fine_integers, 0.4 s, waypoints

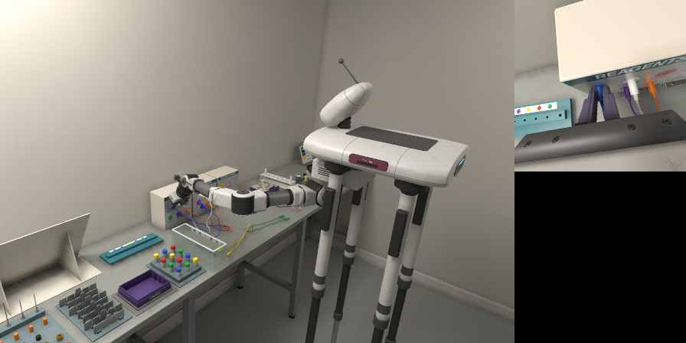R 903 255 134, 62 -2 -79, -2 -100 0, 12. Base. Camera -393 1360 966, 54 -76 -35, -80 -60 6
90268,25499,13355,29601,-323,10245,1164,0,0,0

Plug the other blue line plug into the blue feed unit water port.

90094,25529,13332,29452,-311,10601,2564,63,8,-6
